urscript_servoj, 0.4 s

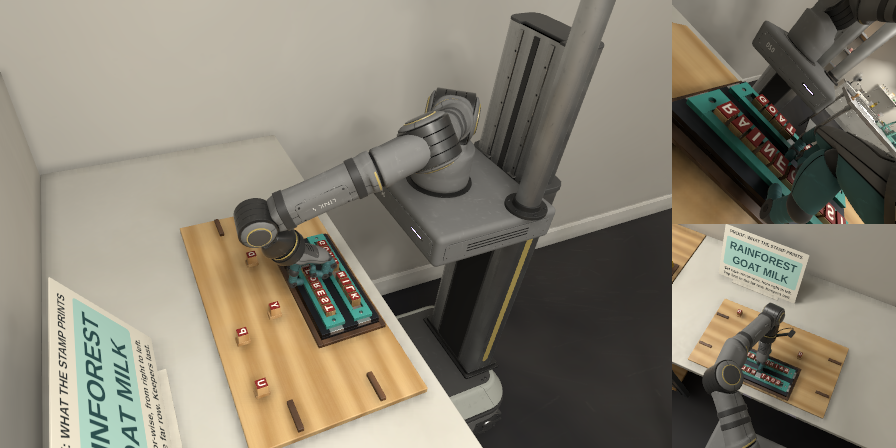R joints -52 70 -58 73 -126 -104 -8, 427 148 33, 0 -1 -100, -100 1 0, 20, tips 13 17 91, 14 60 92, 5 38 53. Torso joints 582. Base. Camera 695 795 754, -34 -70 -63, -92 40 5
servoj([-0.9048, 1.2301, -1.0132, 1.2756, -2.2017, -1.8192, -0.1417])
rq_move(193)
set_thumb([0.013, 0.017, 0.091])
set_index([0.014, 0.060, 0.092])
set_middle([0.005, 0.038, 0.053])
set_torso([0.582])
set_base([0.000, 0.000, 0.0000])

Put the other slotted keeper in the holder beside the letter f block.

servoj([-0.9100, 1.2253, -1.0165, 1.2857, -2.2035, -1.8159, -0.1460])
rq_move(177)
set_thumb([0.013, 0.014, 0.091])
set_index([0.014, 0.064, 0.092])
set_middle([0.005, 0.037, 0.054])
